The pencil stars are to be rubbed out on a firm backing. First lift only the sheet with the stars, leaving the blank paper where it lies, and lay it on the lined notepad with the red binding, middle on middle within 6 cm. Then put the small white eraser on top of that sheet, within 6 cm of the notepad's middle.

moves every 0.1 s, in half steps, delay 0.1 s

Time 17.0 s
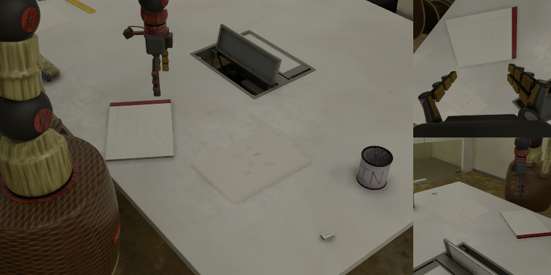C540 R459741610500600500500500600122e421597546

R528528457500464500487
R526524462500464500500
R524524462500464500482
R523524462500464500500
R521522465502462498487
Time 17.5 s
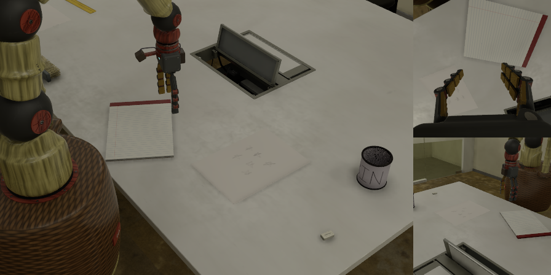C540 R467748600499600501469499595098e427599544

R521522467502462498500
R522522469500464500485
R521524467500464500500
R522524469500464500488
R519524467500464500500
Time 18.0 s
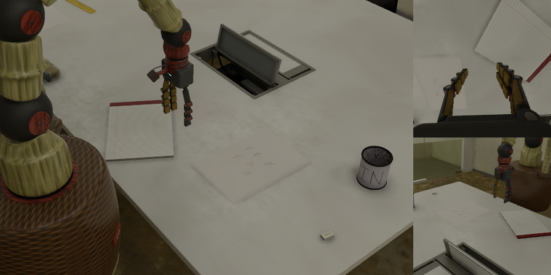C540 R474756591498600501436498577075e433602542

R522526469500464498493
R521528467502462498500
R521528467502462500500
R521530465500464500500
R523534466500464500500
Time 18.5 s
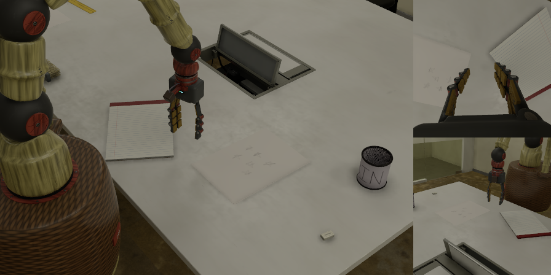C540 R479763583498600501415498553066e439607542

R523538464500464500500
R524542460500464500500
R524540462502468498500
R521536467502476498500
R514522479500486498500
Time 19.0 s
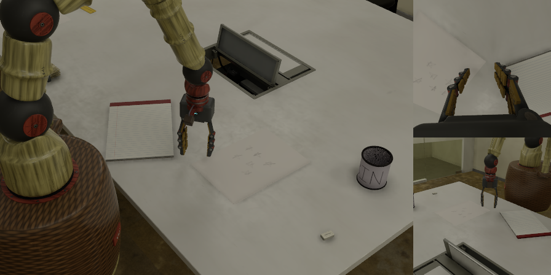C540 R487775573497600501402497521066e448614541

R504508491
hold
hold
hold
hold
hold
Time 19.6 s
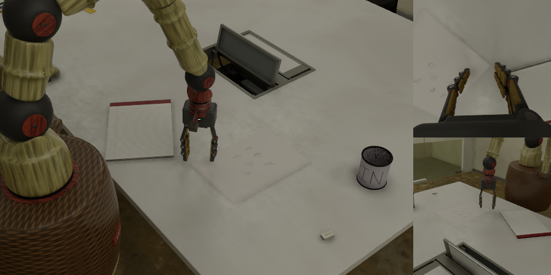C540 R488778571498600500402498517066e451616541

R497494497
R497492497
hold
hold
hold
R498510502500496500500
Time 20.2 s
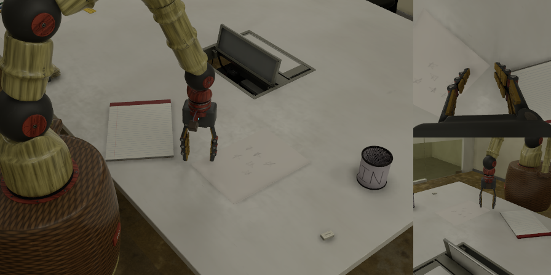C540 R488777571498600500402498517066e451616540

R497520505
R497524503500496500500
R498520502
R498514500
R498508498
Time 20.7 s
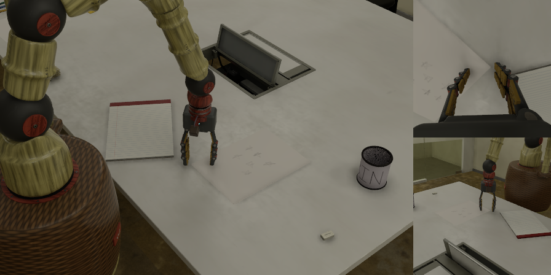C540 R488783572498600500401498515066e453620543

R497504497
hold
hold
R498500498500500502493
R500500498500500502486
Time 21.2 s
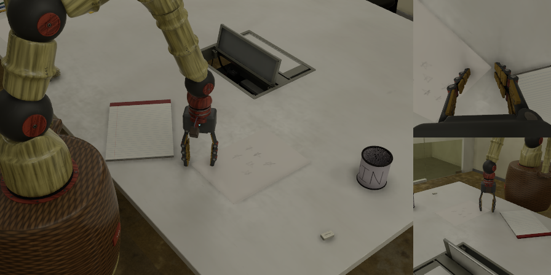C540 R489784572499600500401499514066e453621543

R503498497
R505498495500500502478
R507498496
R505498497500500500471
R505498495500496502500
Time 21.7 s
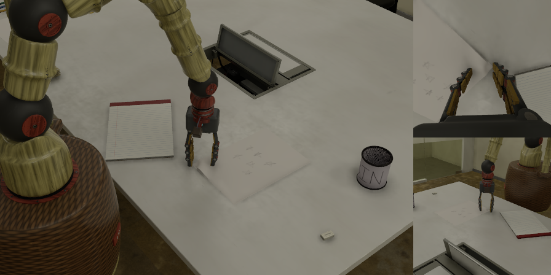C540 R491783572498600501401498514053e454621542

R507498494501492504490
R509498494501488504490
R509496496500484502490
R509498496500480502490
R509498496500480500490
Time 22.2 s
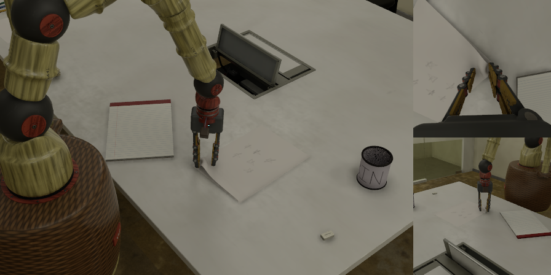C540 R493783571496600500400496504038e456622541

R507500496500486500490
R503500497500494500490
R500500498500498500490
R498496498500500500490
R498484498500500500490
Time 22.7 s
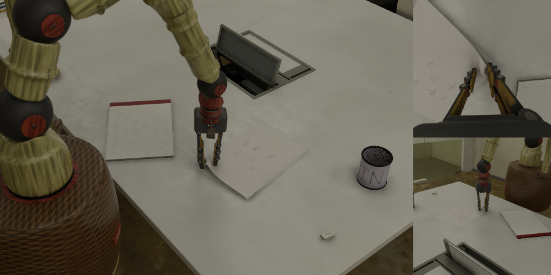C540 R495783571496600500400496495026e457622541

R498470500500500500490
R500452500
R502442498500500500495
R506442499
R506450499
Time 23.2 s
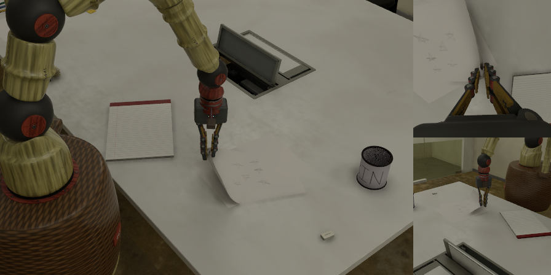C540 R496775571496600500400496495012e454616539

R502470498
hold
hold
hold
hold
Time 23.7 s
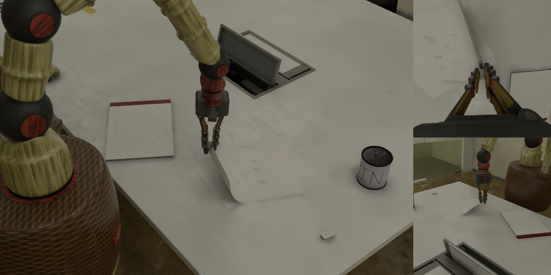C540 R496768570496600500400496495011e451612537

hold
R505472495
R512448491
R520428488
R521420483
R531410481
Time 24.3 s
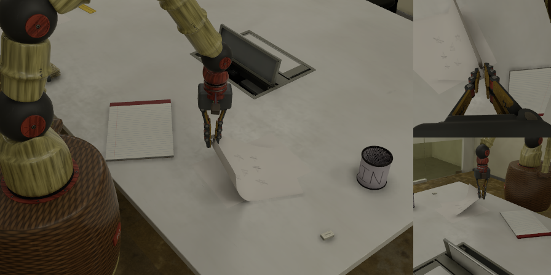C540 R499760569496600500400496495011e449607533

R538406479
R546404478500492500500
R541404481500482500500
R506406499500474500500
R462414521500470500500
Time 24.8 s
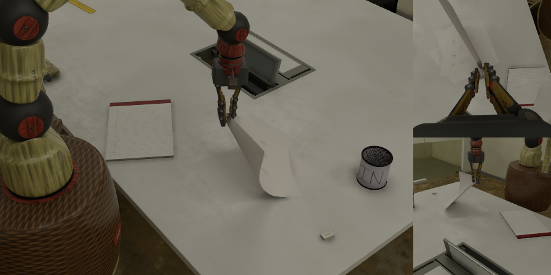C540 R509736564496600500401496489011e443597525

R424434537500466500500
R411454544500464498500
R408474547500462500500
R412484546502462500500
R413492543502462502500
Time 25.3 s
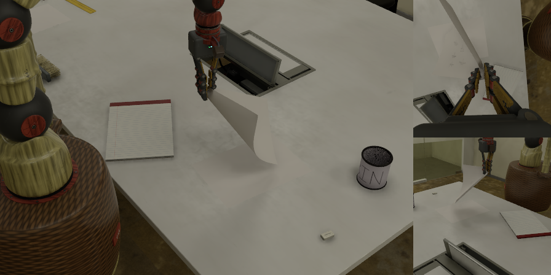C540 R494721572498600499407498462011e427588523

R413496541502462502500
R415498543500462500500
R415498543502460500500
R415498543502460502500
R415500541502462502500
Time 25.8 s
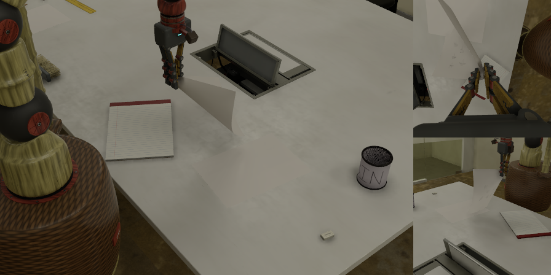C540 R470719585499600499429498430011e416586523

R413504543502462502500
R411508544502462502500
R409516544502462500500
R409528544502462500500
R412546536502464502500
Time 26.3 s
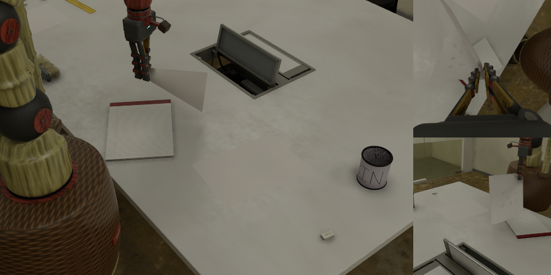C540 R447721597500600499458499409011e409586526

R417562524502466502500
R433578494502470502500
R448588468502476502500
R459594454502484502500
R467596454502492500500
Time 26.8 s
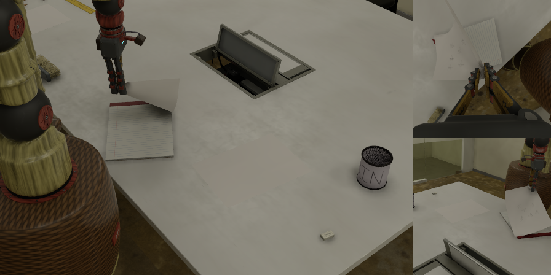C540 R428739600500600500486500401011e406591535

R475598460
R479598468
R482592475
R488582482
R491568488
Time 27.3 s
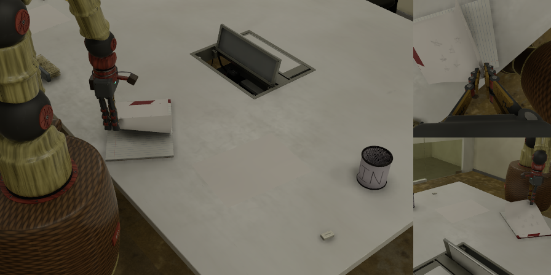C540 R422766591500600500490500401011e409602548

R494556491
R496544493
R497530497
R497514497
R497502497500500500500
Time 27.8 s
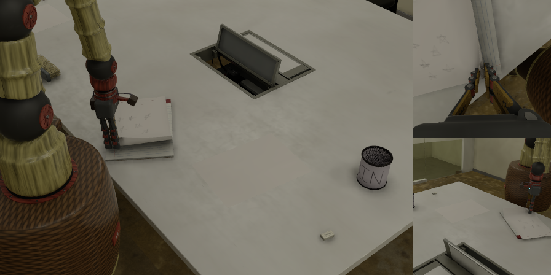C540 R421781589500600500490500401011e411612557

hold
hold
R499496496500500500515
R499494494500500500525
R496494493
R496490493
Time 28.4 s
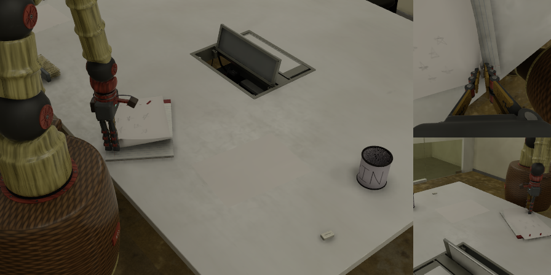C540 R421781588500600500489500401011e412613557

R498472492
R503450493500500500523
R507428494500502500500
R512416489500504500511
R529410481500508500500
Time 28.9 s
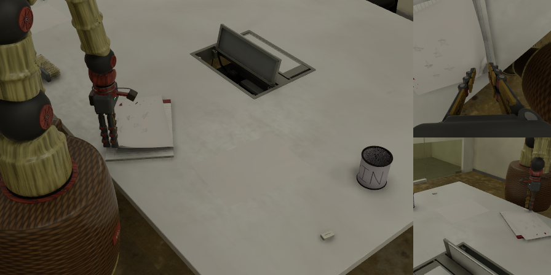C540 R421772587500600500489500401037e410605550

R547416471500512500503
R567436461498512500500
R582458452498512500504
R590478446498514498500
R592490443498516498505
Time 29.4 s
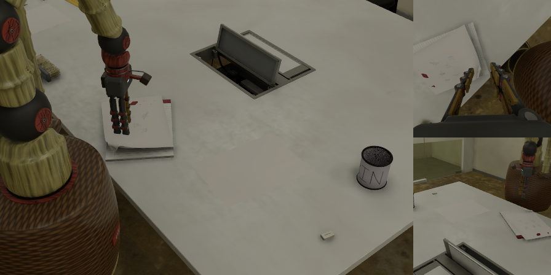C540 R436753578499600501480501402046e412593533

R592498443498518498500
R592500443500518498505
R592498441500518498500
R592498441497518497504
R594498443497520497500
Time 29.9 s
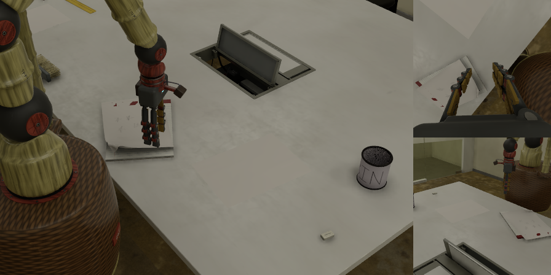C540 R461752564499600501465501406055e423593526

R594498443498520498503
R594498443500520498500
R592498443500520498500
R592500441498522498500
R594498443497522497500
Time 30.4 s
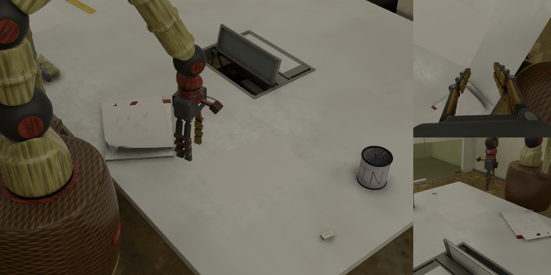C540 R483752551499600501450501413061e436596520

R594498443497522497500
R592498443498520498500
R592500443500520498500
R594498443500520498500
R592498441498520498500
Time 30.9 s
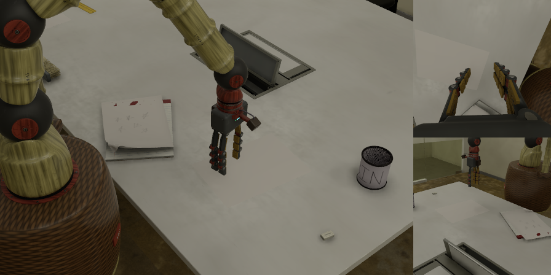C540 R511752534499600501433500426061e449601514

R592498443498520498500
R594498443500520498500
R592498443500520498500
R592498443500518498500
R592500443498516498500
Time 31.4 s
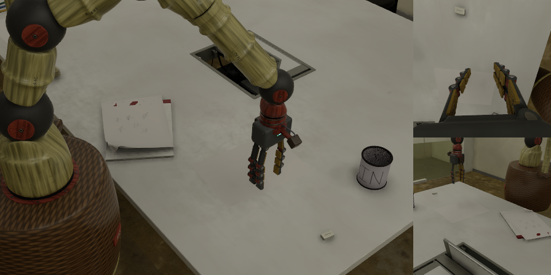C540 R536752520499600501421500439061e463609507

R592506443498516498500
R589514446499516496500
R585530447499514496500
R577544450500512498500
R563558460500512498500
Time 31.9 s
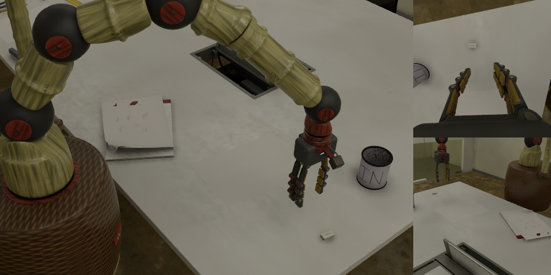C540 R561756505499600500413500451061e478622500

R549562469500510498500
R534554478499506496500
R521542485499504496500
R508522492
hold
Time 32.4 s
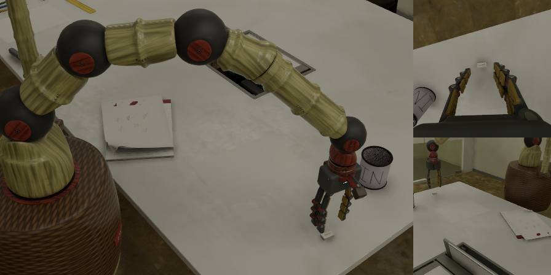C540 R574771497500600500409500458061e489638497

hold
hold
R498498500
hold
hold
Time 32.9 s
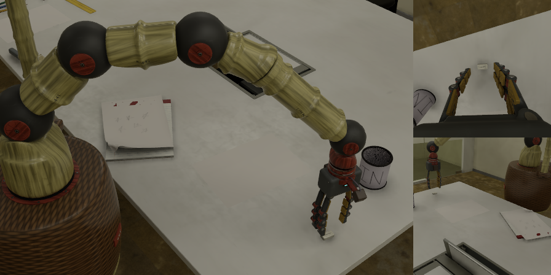C540 R574772497500600500409500459061e490639497

R498498500
hold
hold
hold
R496512499
R496528499
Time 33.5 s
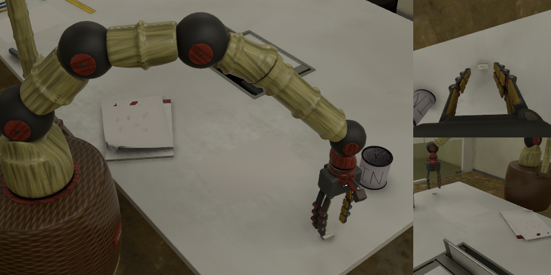C540 R574772498500600500409500459061e490639497

R496540499
R498538500
R496530501
R496520499
R498508498
